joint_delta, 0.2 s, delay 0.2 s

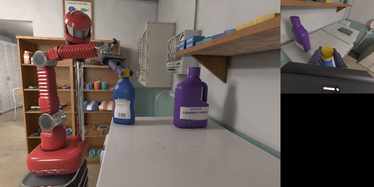R joints -71 -10 97 -47 48 55, 336 482 1351, 73 49 -47, 56 -83 1, 48. Camera 1076 467 1360, -98 11 -14, 11 99 3

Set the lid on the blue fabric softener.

R434579428391690679490
